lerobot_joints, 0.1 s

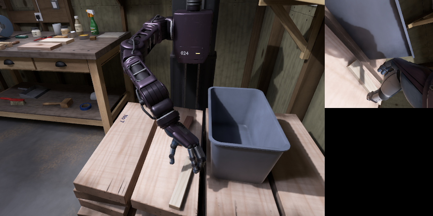R joints 85 11 -97 47 111 -40 -61, 671 26 852, 37 -5 -93, 17 99 2, 59, tips 13 6 105, 18 77 106, 3 77 105, -10 75 102, -23 77 91. Torso joints 586. Camera 1044 52 1262, -83 -18 -53, -19 98 -3
{"j1.pos": 84.7, "j2.pos": 11.0, "j3.pos": -97.5, "j4.pos": 47.4, "j5.pos": 111.0, "j6.pos": -40.4, "j7.pos": -61.1, "grip.pos": 73, "thumb_x.pos": 12.7, "thumb_y.pos": 5.7, "thumb_z.pos": 105.2, "index_x.pos": 17.7, "index_y.pos": 76.5, "index_z.pos": 105.8, "middle_x.pos": 3.4, "middle_y.pos": 77.4, "middle_z.pos": 105.3, "ring_x.pos": -10.4, "ring_y.pos": 75.2, "ring_z.pos": 102.2, "little_x.pos": -22.9, "little_y.pos": 76.8, "little_z.pos": 91.1, "t1.pos": 585.6}

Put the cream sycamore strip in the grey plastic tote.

{"j1.pos": 82.6, "j2.pos": 11.3, "j3.pos": -98.7, "j4.pos": 50.0, "j5.pos": 108.6, "j6.pos": -37.1, "j7.pos": -58.7, "grip.pos": 66, "thumb_x.pos": 12.6, "thumb_y.pos": 6.5, "thumb_z.pos": 104.7, "index_x.pos": 17.7, "index_y.pos": 72.9, "index_z.pos": 105.5, "middle_x.pos": 3.4, "middle_y.pos": 71.8, "middle_z.pos": 105.3, "ring_x.pos": -10.4, "ring_y.pos": 71.1, "ring_z.pos": 102.2, "little_x.pos": -22.9, "little_y.pos": 71.8, "little_z.pos": 92.1, "t1.pos": 585.6}
